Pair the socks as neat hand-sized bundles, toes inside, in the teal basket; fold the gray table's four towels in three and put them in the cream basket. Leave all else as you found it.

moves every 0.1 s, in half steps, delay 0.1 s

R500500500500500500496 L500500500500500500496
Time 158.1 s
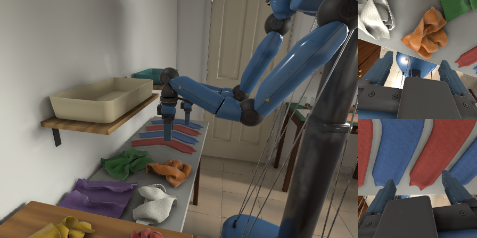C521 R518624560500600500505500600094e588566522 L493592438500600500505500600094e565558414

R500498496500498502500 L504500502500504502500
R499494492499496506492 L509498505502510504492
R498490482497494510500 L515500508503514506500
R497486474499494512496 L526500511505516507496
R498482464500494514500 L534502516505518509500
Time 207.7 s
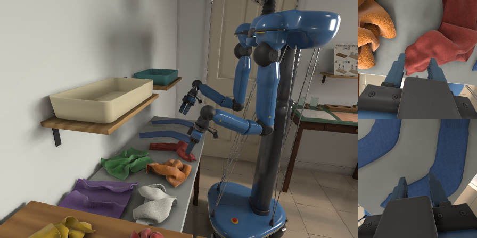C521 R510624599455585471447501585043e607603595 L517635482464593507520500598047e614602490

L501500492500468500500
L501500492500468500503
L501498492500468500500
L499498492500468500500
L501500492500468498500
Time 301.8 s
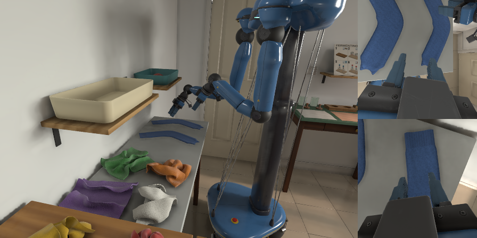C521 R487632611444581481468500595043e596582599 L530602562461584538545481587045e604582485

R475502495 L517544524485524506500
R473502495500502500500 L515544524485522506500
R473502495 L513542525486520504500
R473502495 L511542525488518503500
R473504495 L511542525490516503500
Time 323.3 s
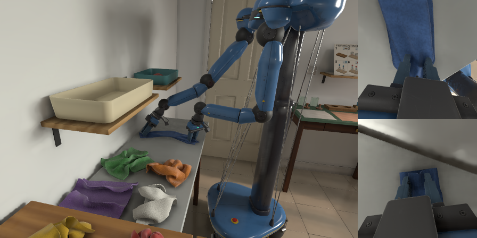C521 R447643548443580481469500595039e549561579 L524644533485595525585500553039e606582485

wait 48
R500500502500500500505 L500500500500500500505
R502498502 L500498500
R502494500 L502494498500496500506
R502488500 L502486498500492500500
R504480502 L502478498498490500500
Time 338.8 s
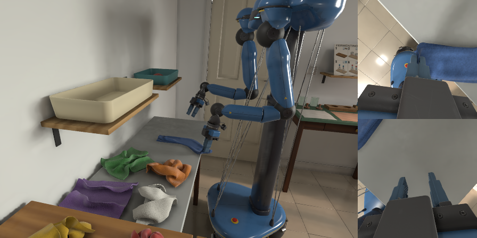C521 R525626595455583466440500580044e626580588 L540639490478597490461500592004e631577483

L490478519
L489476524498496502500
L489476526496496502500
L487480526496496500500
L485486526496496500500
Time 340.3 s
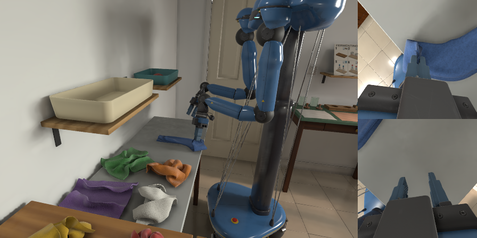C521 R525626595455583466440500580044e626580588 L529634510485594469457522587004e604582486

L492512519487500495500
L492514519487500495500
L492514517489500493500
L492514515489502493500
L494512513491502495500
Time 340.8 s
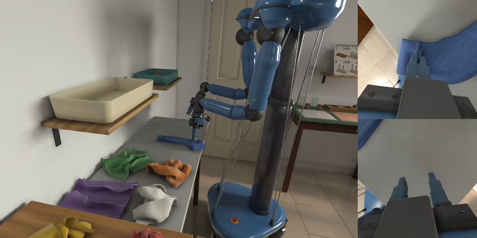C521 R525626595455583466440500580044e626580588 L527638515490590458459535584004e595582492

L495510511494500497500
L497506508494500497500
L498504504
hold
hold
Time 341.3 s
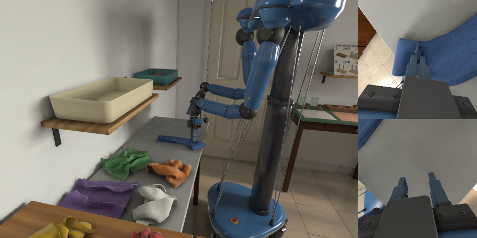C521 R525626595455583466440500580044e626580588 L526640518493588453460540582004e592582495

L500500500
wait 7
L500500502500500500510
L498500502500500500512
L498500504
L497500504498500500518
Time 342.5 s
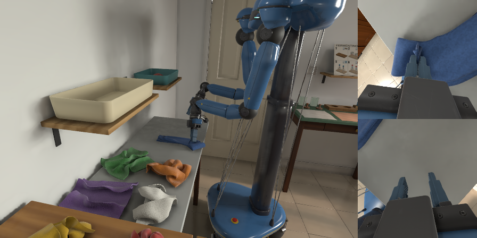C521 R525626595455583466440500580044e626580588 L525640518492588453460540582023e592581495

L497498506
L497498508
L495500511
L494500515
L490498519
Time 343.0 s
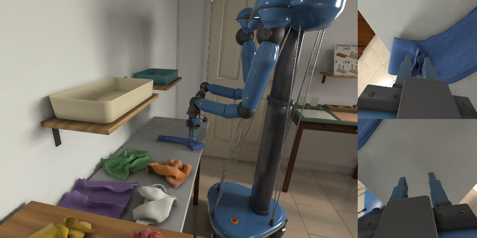C521 R525626595455583466440500580044e626580588 L524640521492588453460541582024e589581497

L489498522
L490498521
L492498519502500500503
L495496511
L497490504504500502509
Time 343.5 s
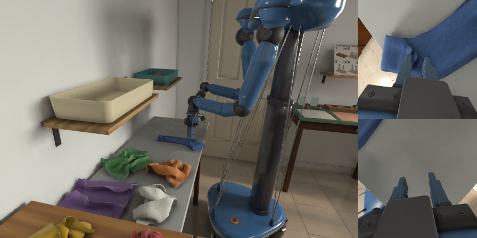C521 R524626595455583466440500580044e626580588 L522639526492588453460540582033e586580501

L500478500513500506500
L502468496519500510507
L503470494522500511500
L505476491522500511503
L508488483519500510500
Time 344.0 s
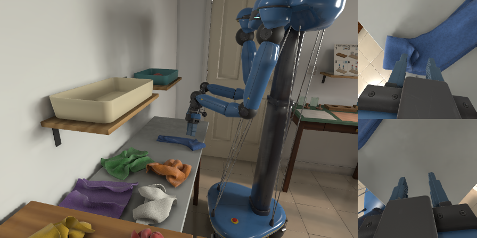C521 R525626595455583466440500580044e626580588 L522632525485594469457522588043e593582494

L511498474517498508504
L518504466517500508500
L521504457515500508503
L523504453513500506500
L521504457511500507504
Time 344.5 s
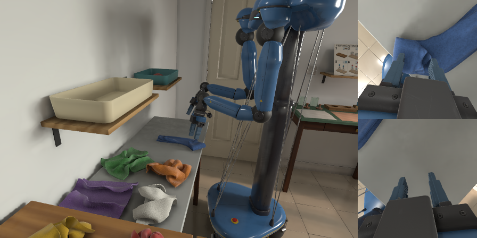C521 R525626595455583466440500580044e626580588 L528633514477596485456504590054e608582483

L518504468509500505500
L511502478506500503500
L505500489
L502500498
hold
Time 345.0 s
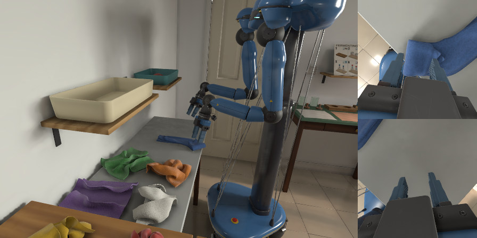C521 R525626595455583466440500580044e626580588 L530633510475596488456499590054e615581480

hold
L502504496502500502500
L503510492506498503500
L505514487511498505500
L506518485511498505500
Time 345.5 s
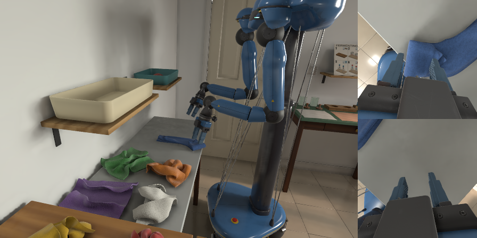C521 R525626595455583466440500580044e626580588 L530635508473596493455494589054e619580480

L506520487509498505500
L503518492
L502518496502500502500
L500516498
L500516500
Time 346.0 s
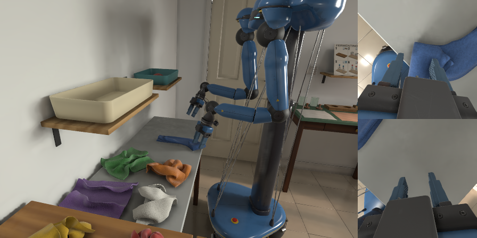C521 R525626595455583466440500580044e626580588 L531641506471596497455489589054e623579479

L500514500
L500512500
L500512500
L500508500
L500506500
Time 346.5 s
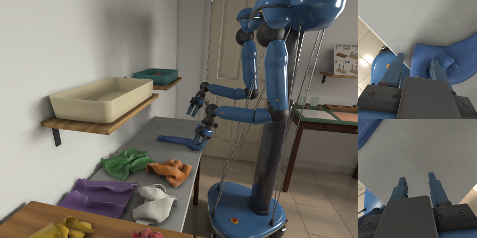C521 R525626595455583466440500580044e626580588 L531644506471596497455489589054e622579479

hold
hold
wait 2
L500502500500500500491
hold
hold
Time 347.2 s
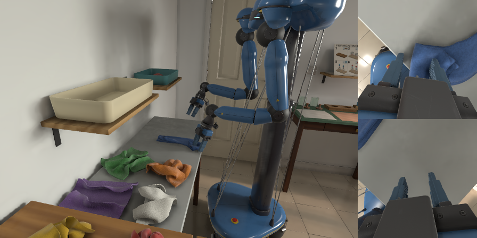C521 R525626595455583466440500580044e626580588 L531644506470595497455489589046e622579479

L500502500
L500502500498500498490
L500502502
L500504502500500498490
L500504502
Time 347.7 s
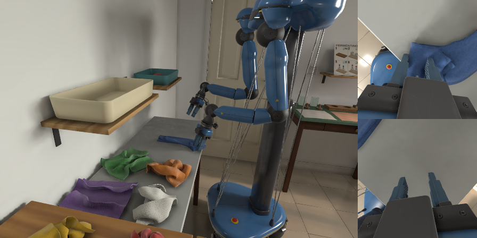C521 R525626595455583466440500580044e626580588 L530644507471596497455489588026e622579480

L500504502500500500490
L498504502
L500504502500500500492
L500504502502500500492
L500506502502500502495
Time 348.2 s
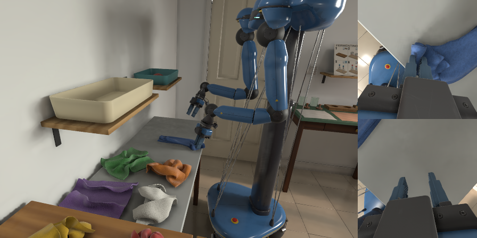C521 R525626595455583466440500580044e626580588 L530644508470595499455487588007e621579480

L500506502502500502495
hold
hold
L500500500
L500496502500500498500
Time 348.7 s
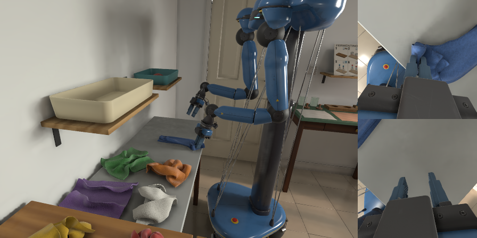C521 R525626595455583466440500580044e626580588 L530643508469595499455486588007e622579479

L498488504498498498500
L498478504496498498500
L498474504496496497500
L498472504496496497500
L499472506496496497500
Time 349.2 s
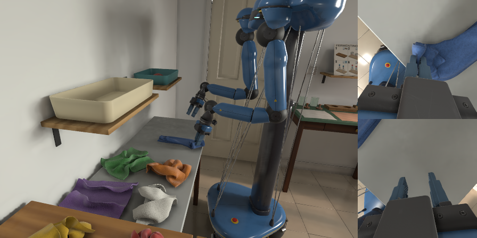C521 R525626595455583466440500580044e626580588 L530637509472596495451491587007e619580479

L497474508496494497500
L494476513496488497500
L492474517498484496500
L489474522497480494500
L487476526497476494500
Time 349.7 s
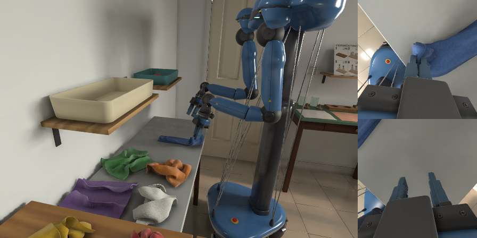C521 R525626595455583466440500580044e626580588 L528631513476596489441495580007e612581482

L485480528497474494500
L483484526497474492500
L479492525499474494500
L477498523500472496500
L474504521502470498500
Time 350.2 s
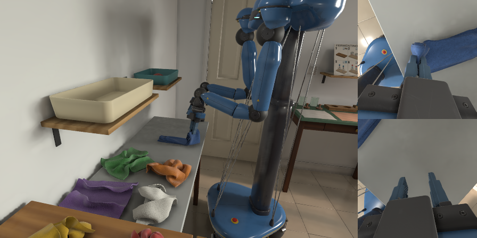C521 R525626595455583466440500580044e626580588 L523627520485597482422500563007e599582489

L472506521504468498500
L472508519504468498500
L472508518502472500500
L473508513502478500500
L477510509502482500500
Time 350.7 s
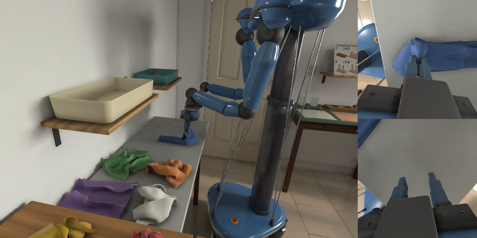C521 R524626595455583466440500580044e626580588 L514630526492598481408500539007e588581495

L481514506500484500500
L482516504500484500500
L482518504500486500500
L482520504500488500500
L484518504500490500500
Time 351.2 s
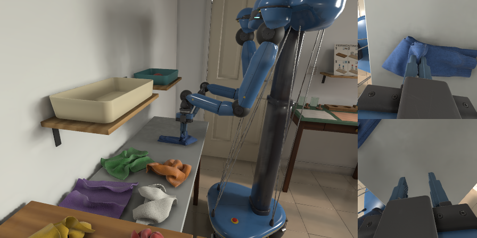C521 R525626595455583466440500580044e626580588 L509635527495598480403500526007e582580499

L488516503500492500500
L490510503500494502500
L496506500
L498504500500498500500
hold
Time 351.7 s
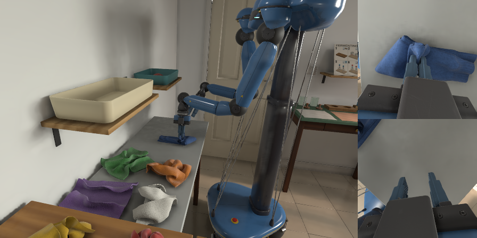C521 R525626595455583466440500580044e626580588 L507638527495598480403500523007e580579500

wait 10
L500500500500498500505
L500500500500500500510
L498502500
L496504500500500500519
L494502501
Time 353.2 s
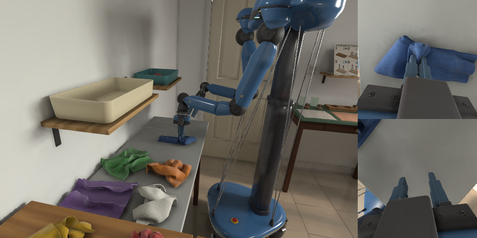C521 R525626595455583466440500580044e626580588 L507638527495598480403500523007e579579500

L494500501500498500521
L492500503500498502500
L490500503502500504500
L486498504503500506500
L484496504503500510504
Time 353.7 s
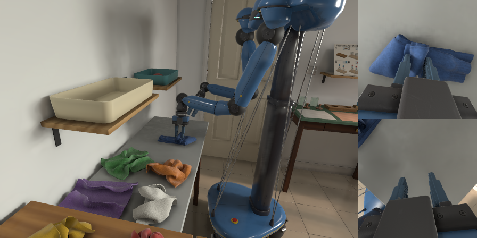C521 R525626595455583466440500580044e626580588 L504638528492598481403496522032e578578500

L484492504503500512500
L486488504508500513500
L485482506510502517500
L484478504510502519504
L482480504510500515500
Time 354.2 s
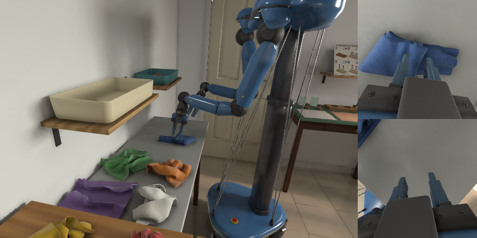C521 R525626595455583466440500580044e626580588 L499634530478597489404480522036e582580498

L481486506509500511500
L477494507
L473502507502502500500
L465508510502502498500
L461512513502500498503
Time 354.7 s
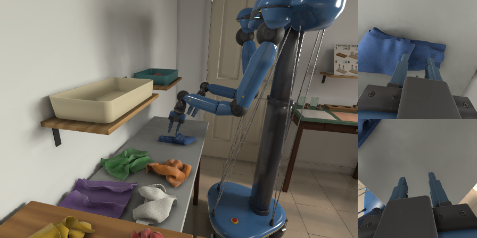C521 R525626595455583466440500580044e626580588 L492633532475597493405477522036e578579499

L461512513502500498500
L465512510502500498504
L471514508502500496500
L477514507501500492500
L483514506498500484500
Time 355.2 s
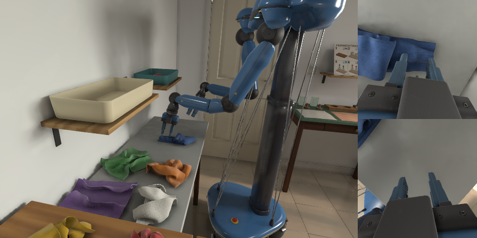C521 R525626595455583466440500580044e626580588 L483638534481598494404483521040e567574504

L485514506496500480500
L488510503496500482500
L494506503498500486500
L500504500499500492500
hold
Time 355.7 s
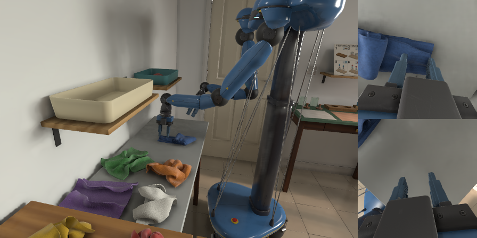C521 R524626595455583466440500580044e626580588 L481641535494599491402496522040e556568508

hold
L500498500
hold
L498502502500500498500
L498504502500500498497
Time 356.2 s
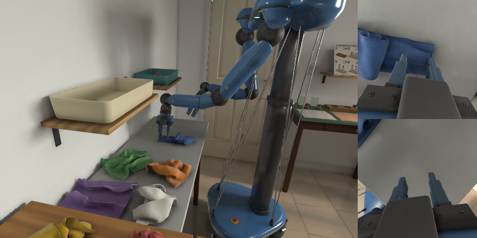C521 R525626595455583466440500580044e626580588 L481641535495599491402497522040e556568508

L500506502
L502510504500500498500
L500510504500500498505
L498512504500500498504
L498512504
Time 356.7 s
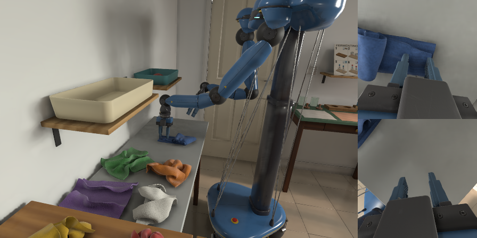C521 R525626595455583466440500580044e626580588 L481643536496599491402498522033e554566509

L498510504500502498500
L500508504
L500506504500500498500
hold
hold
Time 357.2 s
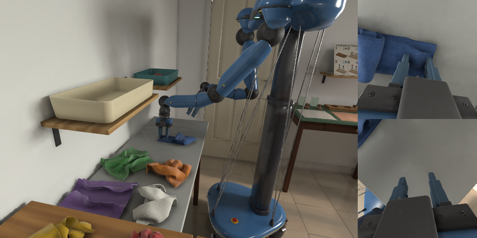C521 R525626595455583466440500580044e626580588 L481645537497599490403500522033e552564510

hold
hold
L502506498500500500492
L504506498500500500490
L506506499500500498490
L506506499
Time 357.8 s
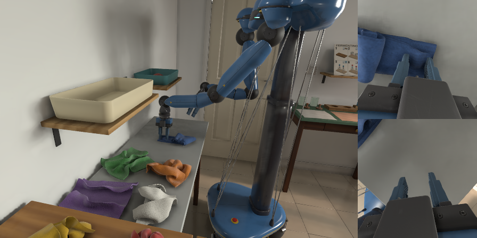C521 R525626595455583466440500580044e626580588 L481645537497599490403499522033e552565510

L508506497
L510506497500500500490
L510506497500500500490
L508506497498500498490
L506506497498500498492
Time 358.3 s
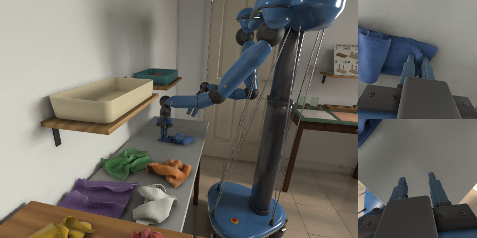C521 R525626595455583466440500580044e626580588 L482645537497599490403499522014e554566510

L504506498500500498493
hold
hold
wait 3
L504504498501500506500
L504498498501500512500
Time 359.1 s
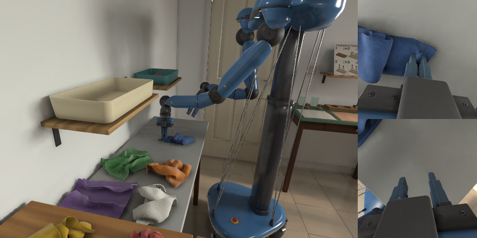C521 R525626595455583466440500580044e626580588 L482644537494599491403496522008e555567509

L506492497504500518500
L508486497504500520500
L510482497505500522500
L508480497505500524500
L511480495505500524500
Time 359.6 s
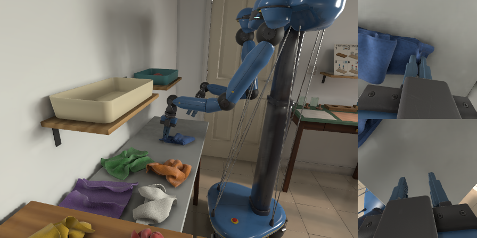C521 R525626595455583466440500580044e626580588 L484641536477597495405478522007e569575504

L516478496505500522500
L518476496505500524500
L521476493505500524500
L523482493505500522500
L523488493507500521500
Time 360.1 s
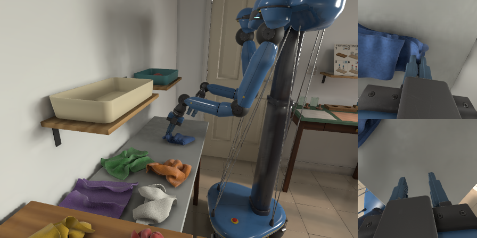C521 R525626595455583466440500580044e626580588 L490634535455589500413455520007e585580497

L525494493505500522500
L527498493504500520500
L527500491504500518500
L527502491504500516500
L525504493504500514500
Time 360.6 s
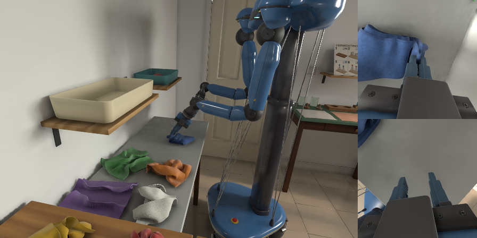C521 R525626595455583466440500580044e626580588 L497634532440580503422441518007e599582489

L521504493501500512500
L519506492501500510500
L519508494503500510500
L519512494503500508500
L519514494501500508500
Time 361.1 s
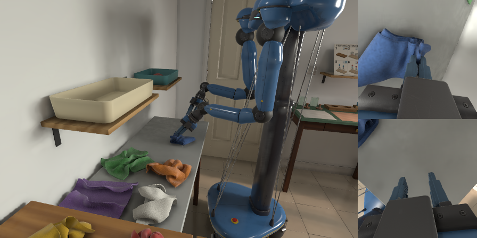C521 R525626595455583466440500580044e626580588 L503636530433574505427433516007e607582484

L515514494501500508500
L514514496
L510510497500500502500
L506508497500500502500
L502504498500500502500
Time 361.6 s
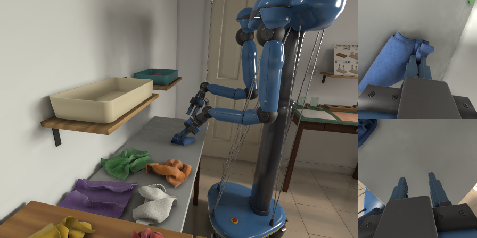C521 R525626595455583466440500580044e626580588 L505639529430572505430431516007e610581481

hold
hold
L502502500
L502502500500500500505
L504500500
L506500497500500498511
